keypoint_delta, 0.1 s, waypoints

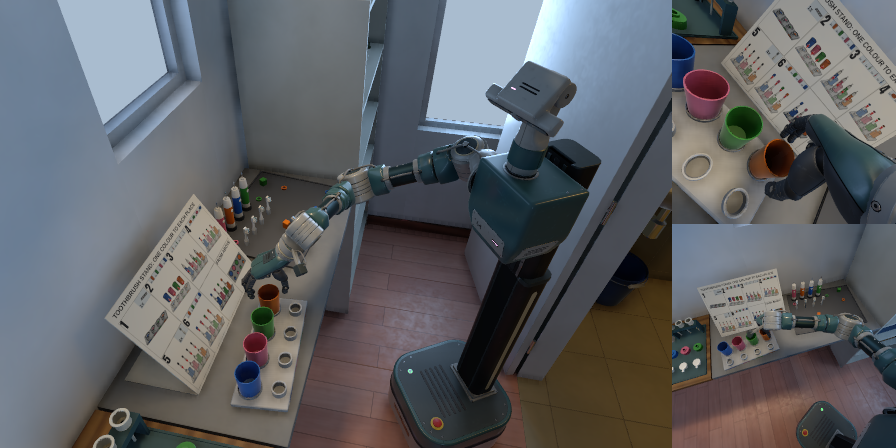R -159 911 747, 0 100 1, -99 0 -13, 71, tips 15 4 125, 24 90 125, 6 90 125, -10 41 63, -22 40 57. Base. Camera 1002, 2 66 75, 100 -2 0

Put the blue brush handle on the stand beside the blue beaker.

R495477511480499494523500501t500511500i500487500m500488500r500499503l501499503 B501499500
